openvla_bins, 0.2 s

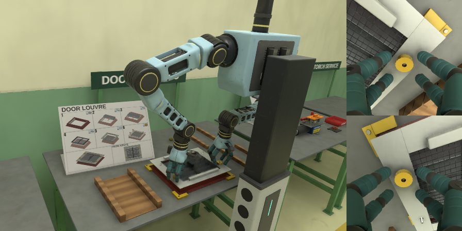R 218 214 1265, -12 90 43, -95 2 -30, 33, tips 19 -25 131, 19 24 131, -19 24 131, -19 -24 131. L 7 249 1119, -16 92 37, -31 31 -90, 34, tips 19 25 131, 19 -25 131, -19 -24 131, -19 25 131. Base. Camera 685, 9 -93 -35

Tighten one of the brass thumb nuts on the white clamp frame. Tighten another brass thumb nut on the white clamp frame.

127 128 127 135 53 100 76 128 128 128 128 128 128 128 128 128 128 128 128 128 128 126 135 45 98 77 128 128 128 128 128 128 128 128 128 128 128 128 128 128 128
